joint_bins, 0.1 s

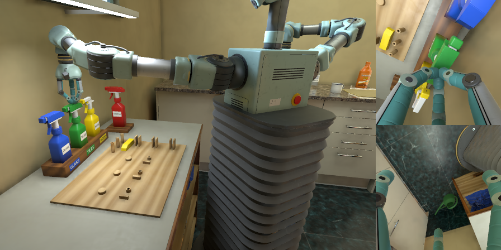R joints -1 116 16 126 -93 104 96, 304 -392 310, 0 0 -100, 0 100 0, 142, tips 0 -82 147, 71 41 147, -71 41 147. L joints 107 76 -93 60 -140 128 51, 403 671 250, 2 1 -100, -42 91 1, 0, tips 0 8 147, 6 -2 147, -6 -2 147. Torso joints 394. Base. Camera -602 640 494, 83 -42 -36, -44 -90 2

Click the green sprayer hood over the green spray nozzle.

130 127 127 128 127 129 127 255 128 128 128 128 128 128 128 128 128 133 127 127 128 123 135 126 0 128 128 128 128 128 128 128 128 128 128 128 128 128
